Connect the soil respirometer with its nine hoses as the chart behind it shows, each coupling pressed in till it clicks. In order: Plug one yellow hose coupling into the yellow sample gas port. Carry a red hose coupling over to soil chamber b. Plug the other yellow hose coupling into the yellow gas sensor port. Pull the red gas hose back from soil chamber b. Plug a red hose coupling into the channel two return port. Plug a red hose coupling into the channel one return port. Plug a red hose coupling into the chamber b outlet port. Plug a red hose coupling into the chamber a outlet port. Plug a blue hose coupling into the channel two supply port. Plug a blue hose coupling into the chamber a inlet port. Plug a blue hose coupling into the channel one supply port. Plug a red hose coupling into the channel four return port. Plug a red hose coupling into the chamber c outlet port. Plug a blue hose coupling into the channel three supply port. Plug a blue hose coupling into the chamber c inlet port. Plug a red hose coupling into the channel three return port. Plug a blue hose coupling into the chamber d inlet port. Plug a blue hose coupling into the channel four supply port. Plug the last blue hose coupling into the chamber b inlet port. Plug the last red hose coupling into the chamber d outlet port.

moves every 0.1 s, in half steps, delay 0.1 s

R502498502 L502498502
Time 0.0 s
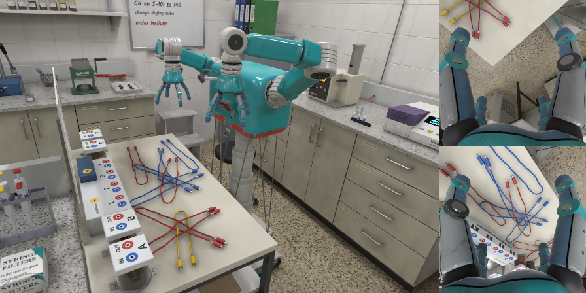C526 R453590541500600500553500415126t500427623i572500623m500572623r428500623e436550609 L509574453500600500446500584126t500573623i573500623m500427623r427500623e578534472

B500500503
B499500509
B498500520
R504496501 L506496501 B497500530
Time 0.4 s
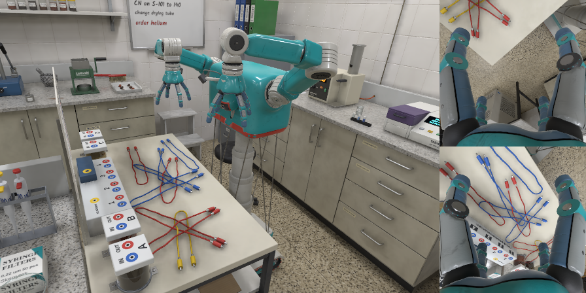C526 R454591539500600500555500416126t500427623i572500623m500572623r428500623e436550607 L513574453501600500444500583126t500573623i573500623m500427623r427500623e582534473

B496501539
R504496500 B495503547
B494504555
L502498500 B494505564
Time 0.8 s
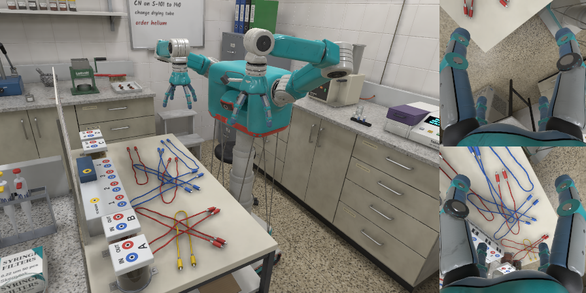C526 R464590531500600500565500424126t500427623i572500623m500572623r428500623e437550596 L533574453501600500435500576126t500573623i573500623m500427623r427500623e598535482

B493507571
R502498500 B492509577
L502498502 B492511583
B493513590
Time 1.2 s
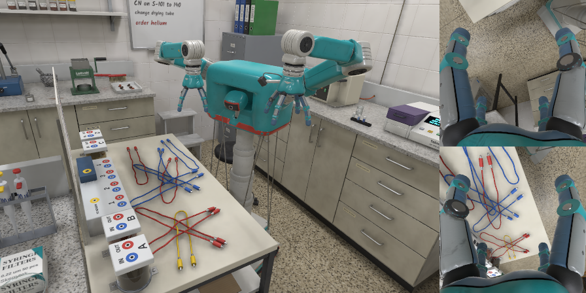C526 R480590522500600500578500438126t500427623i572500623m500572623r428500623e441550580 L562574459500600500421500562126t500573623i573500623m500427623r427500623e621535499

B493515593
B493518595
B494520598
R502498500 B496522598
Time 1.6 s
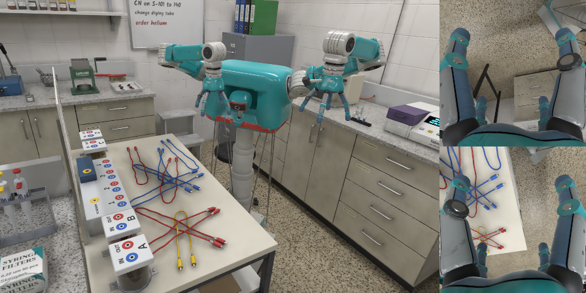C526 R501590514500600500590500457126t500427623i572500623m500572623r428500623e449550562 L596573472500600500409500542126t500573623i573500623m500427623r427500623e644535525

L504498500 B497525590
B496527579
L496496500 B495530572
B496532568
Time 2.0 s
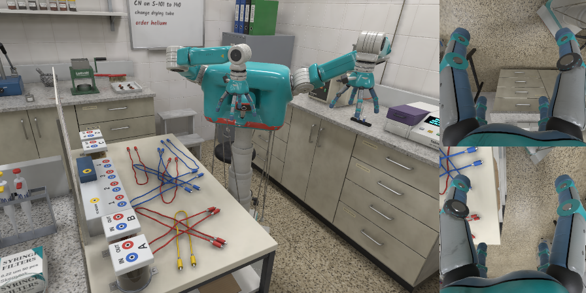C526 R522590509500600500598500478126t500427623i572500623m500572623r428500623e461550545 L624573489500600501402500521126t500573623i573500623m500427623r427500623e659535551

B496534564
R502498500 B497536552
B497537541
L496496500 B498539529
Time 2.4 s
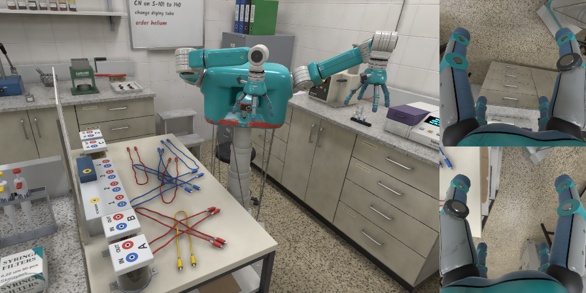C526 R537590508500600500600500494126t500427623i572500623m500572623r428500623e471550533 L641573505500600500400500505126t500573623i573500623m500427623r427500623e665535572

R498498500 B498541517
B498541508
hold
B498542502
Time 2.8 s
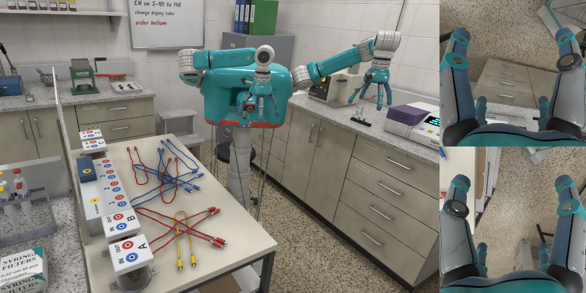C526 R540590508500600500600500498126t500427623i572500623m500572623r428500623e473550531 L644574508500600501400500501126t500573623i573500623m500427623r427500623e666535575

L498496502 B498542504
B497542506
L500498502 B497542508
B497542511
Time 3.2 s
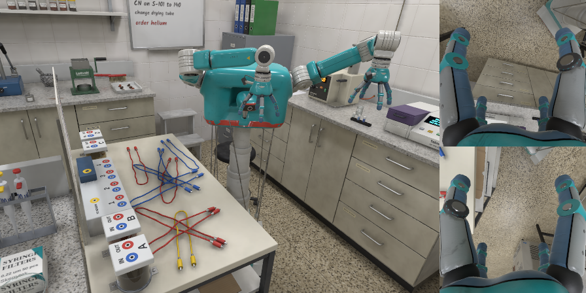C526 R541590508500600500600500499126t500427623i572500623m500572623r428500623e474550531 L644574509500600501400500500126t500573623i573500623m500427623r427500623e666535577

B497543512
B497543512
B497544515
B497544515
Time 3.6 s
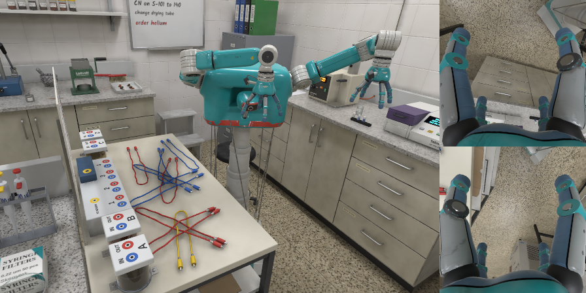C526 R544590508500600500600500502126t500427623i572500623m500572623r428500623e476550528 L648574513500600501400500497126t500573623i573500623m500427623r427500623e667535582

B496545515
B496546516
B496546521
B496547521
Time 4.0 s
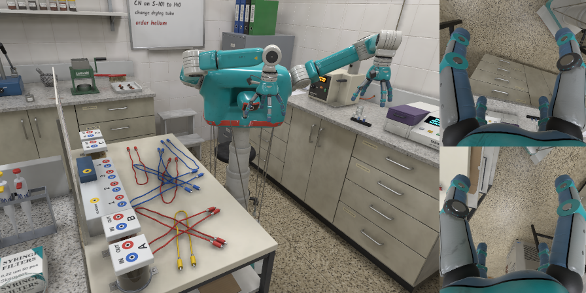C526 R548590509500600500600500507126t500427623i572500623m500572623r428500623e480550526 L652573519500600501400500492126t500573623i573500623m500427623r427500623e668535588

L502498502 B496548518
B496548520
B496549520
B496550517
